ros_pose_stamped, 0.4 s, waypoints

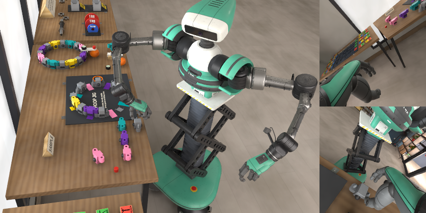R 387 -89 83, -1 -1 -100, -85 52 1, 52, tips 15 13 125, 24 80 126, 6 80 126, -10 40 66, -21 39 60. L 307 538 136, 1 -2 -100, -91 41 -2, 44, tips 16 -17 124, 24 -76 125, 7 -77 125, -10 -40 66, -21 -39 60. Base. Camera 1256 894 1187, -57 -55 -62, -74 67 8
right_pose: {position: {x: 0.3874, y: -0.0888, z: 0.0827}, orientation: {x: 0.490, y: -0.871, z: -0.001, w: 0.008}}
right_gripper: {position: 0.0520}
right_thumb: {thumb_x: 0.0148, thumb_y: 0.0133, thumb_z: 0.1245}
right_index: {index_x: 0.0240, index_y: 0.0802, index_z: 0.1259}
right_middle: {middle_x: 0.0063, middle_y: 0.0803, middle_z: 0.1255}
right_ring: {ring_x: -0.0098, ring_y: 0.0402, ring_z: 0.0661}
right_little: {little_x: -0.0215, little_y: 0.0393, little_z: 0.0596}
left_pose: {position: {x: 0.3073, y: 0.5381, z: 0.1365}, orientation: {x: 0.544, y: -0.839, z: 0.010, w: 0.000}}
left_gripper: {position: 0.0441}
left_thumb: {thumb_x: 0.0156, thumb_y: -0.0170, thumb_z: 0.1242}
left_index: {index_x: 0.0242, index_y: -0.0757, index_z: 0.1253}
left_middle: {middle_x: 0.0067, middle_y: -0.0765, middle_z: 0.1254}
left_ring: {ring_x: -0.0100, ring_y: -0.0402, ring_z: 0.0658}
left_little: {little_x: -0.0211, little_y: -0.0391, little_z: 0.0600}
base: {forward: 0.0000, left: 0.0000, turn_left: 0.000}

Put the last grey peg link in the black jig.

right_pose: {position: {x: 0.3849, y: -0.1024, z: 0.0470}, orientation: {x: 0.489, y: -0.872, z: -0.001, w: 0.007}}
right_gripper: {position: 0.0524}
right_thumb: {thumb_x: 0.0150, thumb_y: 0.0129, thumb_z: 0.1245}
right_index: {index_x: 0.0240, index_y: 0.0803, index_z: 0.1259}
right_ring: {ring_x: -0.0099, ring_y: 0.0402, ring_z: 0.0656}
right_little: {little_x: -0.0214, little_y: 0.0386, little_z: 0.0598}
left_pose: {position: {x: 0.3072, y: 0.5385, z: 0.1363}, orientation: {x: 0.544, y: -0.839, z: 0.010, w: 0.000}}
left_gripper: {position: 0.0437}
left_thumb: {thumb_x: 0.0161, thumb_y: -0.0165, thumb_z: 0.1242}
left_index: {index_x: 0.0247, index_y: -0.0755, index_z: 0.1253}
left_ring: {ring_x: -0.0101, ring_y: -0.0402, ring_z: 0.0654}
left_little: {little_x: -0.0208, little_y: -0.0390, little_z: 0.0600}
base: {forward: -0.0001, left: 0.0001, turn_left: 0.001}
